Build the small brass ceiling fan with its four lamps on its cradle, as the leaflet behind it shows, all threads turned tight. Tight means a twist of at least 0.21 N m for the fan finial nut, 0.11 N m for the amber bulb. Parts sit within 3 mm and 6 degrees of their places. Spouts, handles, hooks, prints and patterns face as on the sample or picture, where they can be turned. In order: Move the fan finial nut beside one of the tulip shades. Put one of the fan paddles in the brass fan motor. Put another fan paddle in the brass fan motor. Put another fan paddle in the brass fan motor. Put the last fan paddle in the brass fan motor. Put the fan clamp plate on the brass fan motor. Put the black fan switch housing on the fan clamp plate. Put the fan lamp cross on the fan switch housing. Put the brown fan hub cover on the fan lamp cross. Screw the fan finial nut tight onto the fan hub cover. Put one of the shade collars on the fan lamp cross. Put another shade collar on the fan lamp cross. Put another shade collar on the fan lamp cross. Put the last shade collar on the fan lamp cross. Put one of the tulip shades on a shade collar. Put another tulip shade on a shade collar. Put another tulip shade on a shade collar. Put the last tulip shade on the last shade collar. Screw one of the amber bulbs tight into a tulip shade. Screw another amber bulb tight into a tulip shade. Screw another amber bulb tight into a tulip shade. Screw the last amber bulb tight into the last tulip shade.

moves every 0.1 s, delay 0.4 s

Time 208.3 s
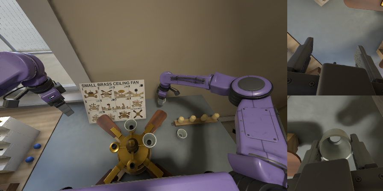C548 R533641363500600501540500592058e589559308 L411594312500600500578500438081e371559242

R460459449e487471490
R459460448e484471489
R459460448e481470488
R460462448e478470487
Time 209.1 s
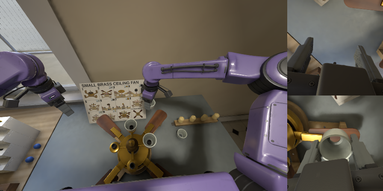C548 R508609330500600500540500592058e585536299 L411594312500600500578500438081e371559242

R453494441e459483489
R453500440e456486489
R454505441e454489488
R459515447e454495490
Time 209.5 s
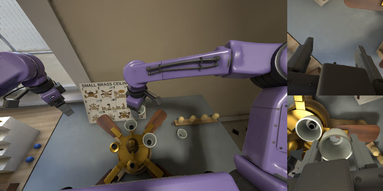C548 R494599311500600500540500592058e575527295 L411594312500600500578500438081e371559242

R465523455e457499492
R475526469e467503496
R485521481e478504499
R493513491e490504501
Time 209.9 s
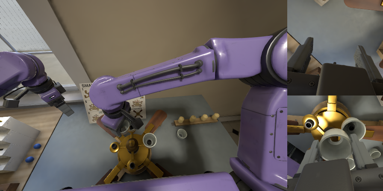C548 R480599292501600500540499592058e560521290 L412594312500600500578500438081e371559242

hold
hold
hold
hold
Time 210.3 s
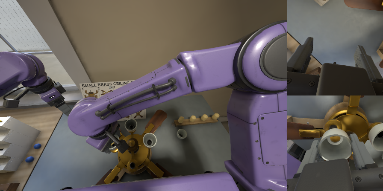C548 R470608279500600500540500592058e548521288 L412594312500600500578500438081e371559242

R499502501
R499504501
R498507501
R498509501
R498511501
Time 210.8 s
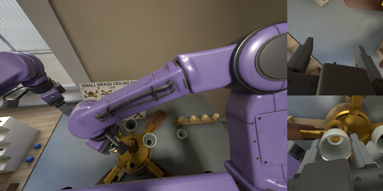C548 R469608279500600500540500592058e547522288 L411594312500600500578500438081e371559242

R499512501
R500513500
R501512500
R501509500
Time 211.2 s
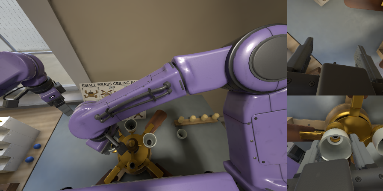C548 R469610279500600500540500592058e545522288 L411594312500600500578500438081e371559242

R500505500
hold
hold
R500500500500500500523
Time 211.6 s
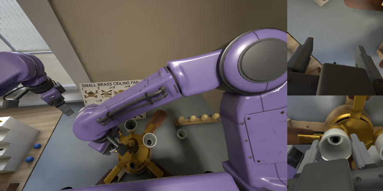C548 R468614279500600500540500592058e544524289 L412594312500600500578500438081e371559242

hold
hold
hold
hold
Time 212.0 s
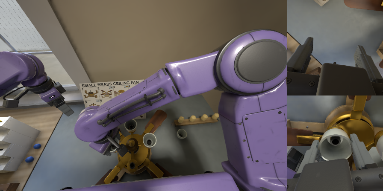C548 R468616279500600500540500592058e543524289 L411594312500600500578500438081e371559242

hold
R500499500
R500494500
R501487500
R505477503500501500500e513494499
R511471507e521492499
R525473515500502500500e534492501
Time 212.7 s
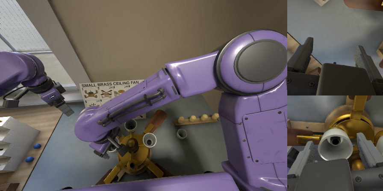C548 R468616279500600500540500592081e543524289 L411594312500600500578500438081e371559242

R540481524500503500500e545494503
R552490532500504500500e555498505
R559496537500505500500e560503504
R562499539500505499500e562507502
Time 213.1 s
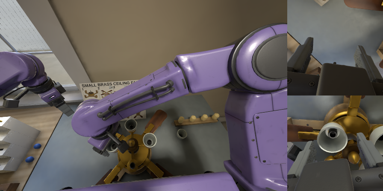C548 R471608281500600500540500591081e547522289 L412594312500600500578500438081e371559242

R563501540500505499500e561510498
R563504539500505499500e558513496
R562509538500505499500e555517495
R560517537500505499500e550521496
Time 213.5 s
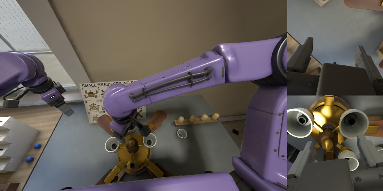C548 R488604292499600500545500589081e565521290 L411594312500600500578500438081e371559241

R557526536500505499500e544525497
R555533535501505499500e540527498
R554537534501504499500e537529497
R554539533501504499500e534530497
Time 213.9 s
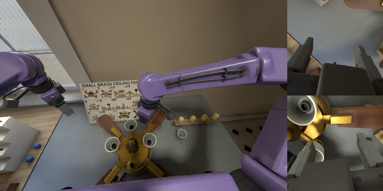C548 R507605304499600500550501587081e586525289 L411594312500600500578500438081e371559242

R554540533500504499500e531531496
R554540534500505499500e528531495
R554539534500505499500e525530494
R552538533501504499500e521528494
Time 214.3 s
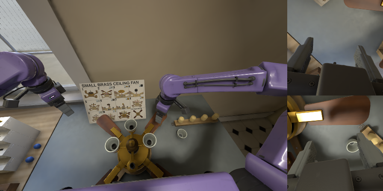C548 R529617318499600500555501584081e602535289 L411594312500600500578500438081e371559241

R549536530501504499500e517525495
R539529524
R528521517500502499500
R515511510
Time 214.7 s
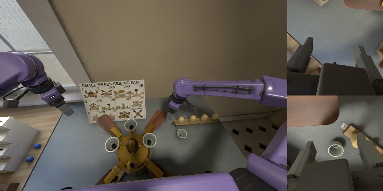C548 R545629329499600499559501581081e612546287 L411594312500600500578500438081e371559242

hold
hold
hold
hold
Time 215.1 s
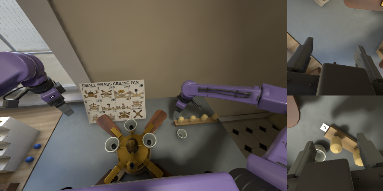C548 R560640338500600499562501579081e617553286 L411594312500600500578500438081e370559241

B499500500
B490500500
B476500500
B459500500
B448500500
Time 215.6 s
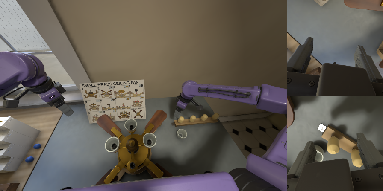C548 R561641339500600500562500578081e617554286 L411594312500600500578500438081e371559242

B444500500
B450500500
B462500500
B478500500
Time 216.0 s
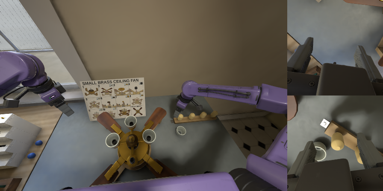C549 R561641338500600499562501578081e617554284 L412595312500600500578500438081e371559239

R500503505
hold
hold
hold
